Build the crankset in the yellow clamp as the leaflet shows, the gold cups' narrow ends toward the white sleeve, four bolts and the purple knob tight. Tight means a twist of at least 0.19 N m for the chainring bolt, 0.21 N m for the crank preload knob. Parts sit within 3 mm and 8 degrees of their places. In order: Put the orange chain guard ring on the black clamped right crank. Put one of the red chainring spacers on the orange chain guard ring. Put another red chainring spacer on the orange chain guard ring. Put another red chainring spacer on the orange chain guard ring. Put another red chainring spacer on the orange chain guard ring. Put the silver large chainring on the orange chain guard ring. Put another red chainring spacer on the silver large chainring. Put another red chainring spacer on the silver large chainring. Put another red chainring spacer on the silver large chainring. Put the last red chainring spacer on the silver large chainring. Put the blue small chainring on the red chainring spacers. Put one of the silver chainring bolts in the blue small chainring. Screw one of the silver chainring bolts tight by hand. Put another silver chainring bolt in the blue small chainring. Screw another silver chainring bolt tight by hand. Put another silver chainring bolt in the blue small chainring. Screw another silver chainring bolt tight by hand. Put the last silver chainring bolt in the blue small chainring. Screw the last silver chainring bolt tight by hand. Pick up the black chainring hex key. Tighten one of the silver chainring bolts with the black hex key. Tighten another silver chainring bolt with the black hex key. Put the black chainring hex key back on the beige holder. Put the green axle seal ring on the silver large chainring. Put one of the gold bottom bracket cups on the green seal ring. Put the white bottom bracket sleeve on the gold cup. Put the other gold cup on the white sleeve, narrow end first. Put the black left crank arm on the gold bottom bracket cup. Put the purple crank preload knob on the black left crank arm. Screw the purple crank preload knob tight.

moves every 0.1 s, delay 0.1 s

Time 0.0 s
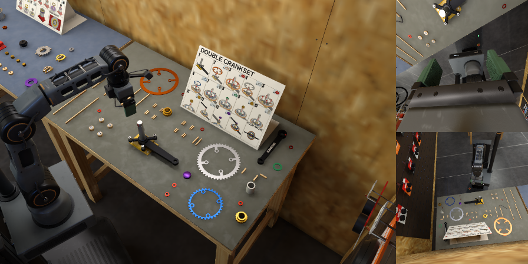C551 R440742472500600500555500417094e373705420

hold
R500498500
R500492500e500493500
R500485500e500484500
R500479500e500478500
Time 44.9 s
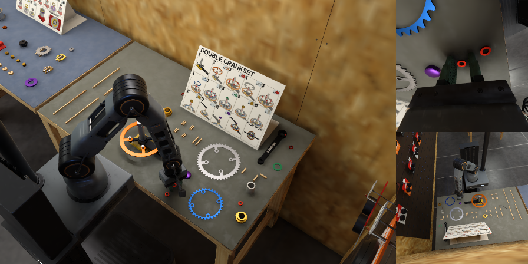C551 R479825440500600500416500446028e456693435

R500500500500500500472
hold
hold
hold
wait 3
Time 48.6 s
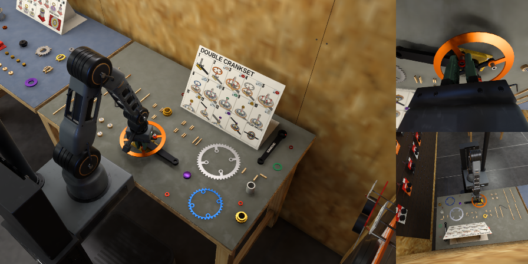C551 R446811478500600500402500521016e426682453

R500507500
R500506500
R500505500
R500504500
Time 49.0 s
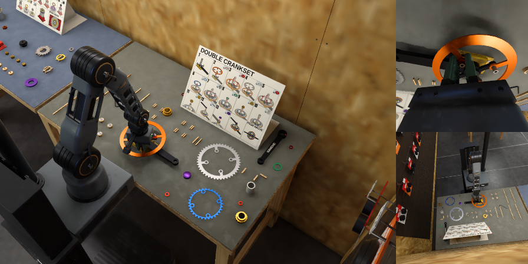C551 R446813478500600500402500521015e428683455

hold
hold
R500500500
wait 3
R500500500500500500510
hold
hold
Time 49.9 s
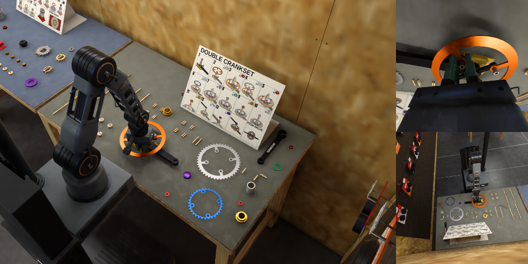C551 R446814478500600500402500521015e428684455

hold
hold
hold
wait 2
R500491500
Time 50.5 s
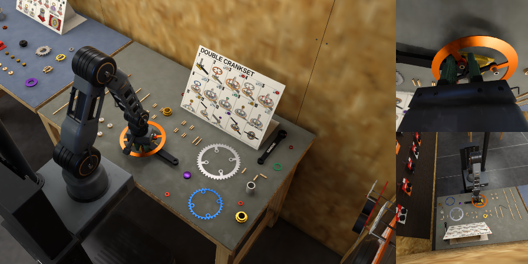C551 R446814478500600500402500521025e428684455

R502482499500498500503
R510478494500492500500
R519480489500484500500
R530486483500475500500
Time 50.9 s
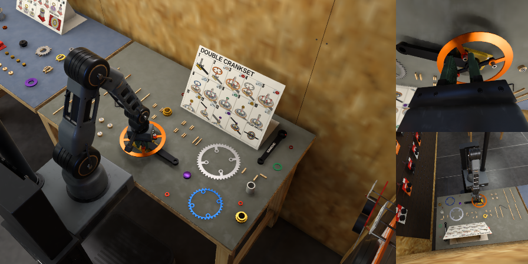C551 R449807477500600500401500513025e425681450

R538492478499468500500
R542498475499465500500
R543501475499464500500
R543502474500464499500
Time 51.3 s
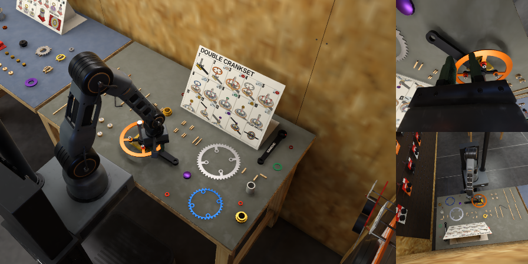C551 R464804468499600500405500468028e429680443

R543502474500463499500
R543503475499463499500
R543503475499463500500
R543503475499464500500
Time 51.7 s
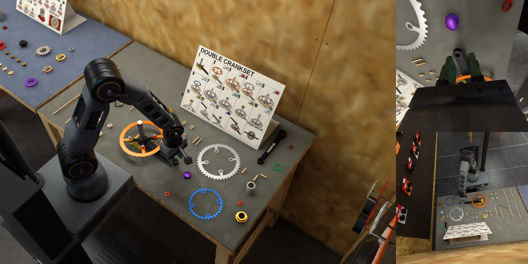C551 R483805458500600500435500424028e438683440

R543503475499464499500
R543503475499463499500
R543502475499463500500
R543502475500464500500
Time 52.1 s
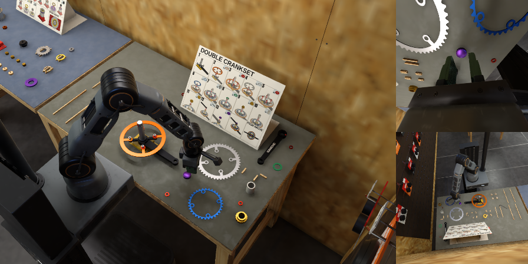C551 R501806447500600500482500402028e448688436

R543503475500464500500
R543503475499464499500
R543502475499463499500
R542502475500463500500
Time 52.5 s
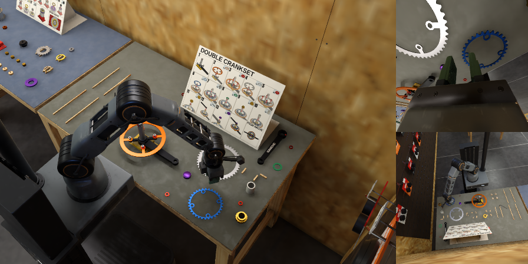C551 R521807435500600500540500408028e461697430

R542504476500464500500
R541507476499465500500
R539511478499467499500
R531517483500474499500
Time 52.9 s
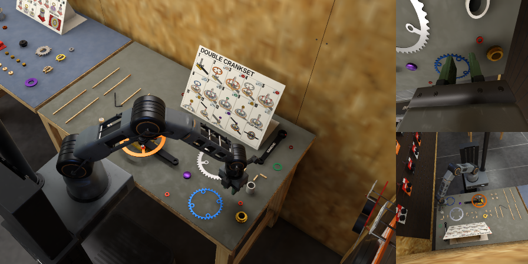C551 R536809426499600500576500435028e468705426

R521522488500482499500
R510522494500491500500
R503519499
R500511501
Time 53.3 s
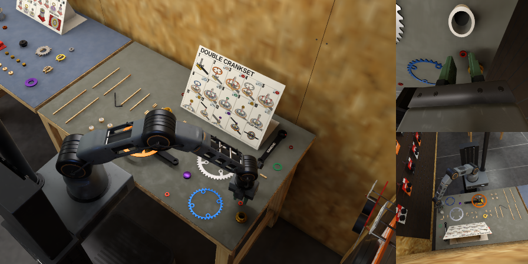C551 R544818422499600500589501454028e475716423

hold
hold
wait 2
R500501499
R500503498
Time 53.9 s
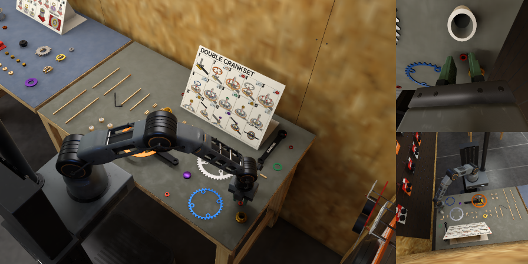C551 R544820422500600500589500454028e476718423

R500505497
R500505497500500499500
R499505497
R499505498
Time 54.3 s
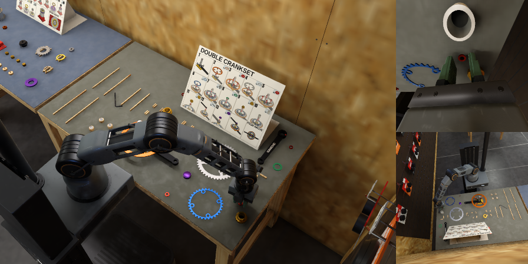C551 R544822421501600500589500454028e476719423

R500506500
R501505500
R500505500
R500505500
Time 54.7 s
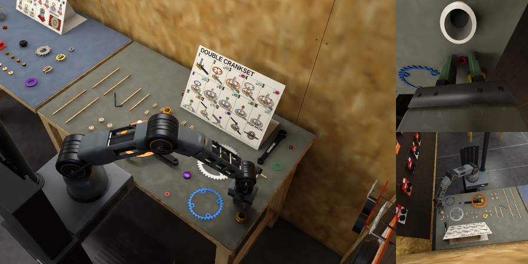C551 R544824421501600500589500454028e477720423

R500505500
R500505500
R500505500
R500500500
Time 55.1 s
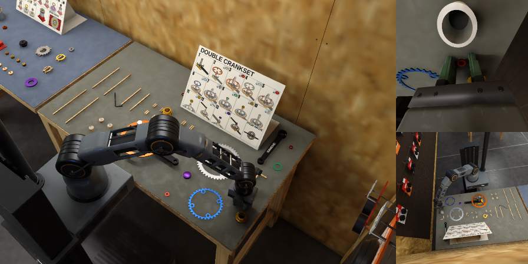C551 R544826421501600500589499454029e477722423

hold
hold
hold
hold
hold
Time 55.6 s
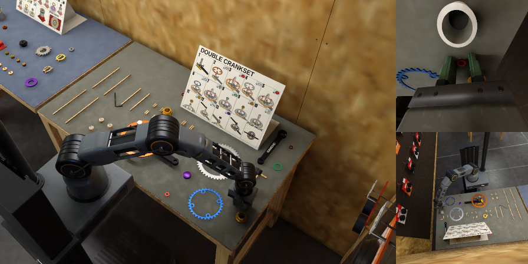C551 R544826421501600500589500454028e477722423

R500500500500500500471
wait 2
R499500500
hold
R500500500
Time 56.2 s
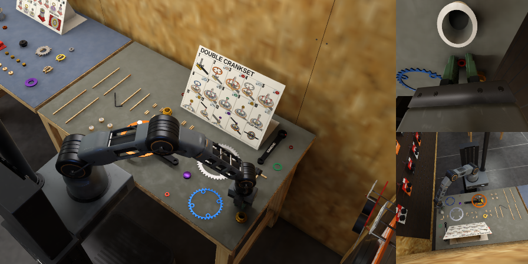C551 R544826421500600500589500454016e477721423

hold
hold
R500498500
R500490500
R499479501500499500500
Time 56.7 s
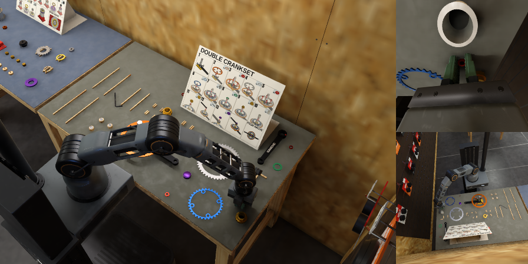C551 R544825421500600500589500454015e477721423

R494468504500497500500
R487461508499494500500
R474461516499488500500
R464465523500483501500
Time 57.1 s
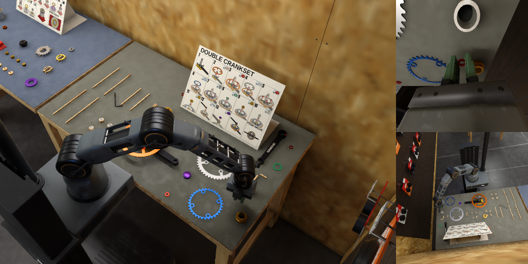C551 R540811423501600500591499459015e470707425

R456472527500480501500
R454478528500479501500
R452482529500478501500
R452484530500477501500
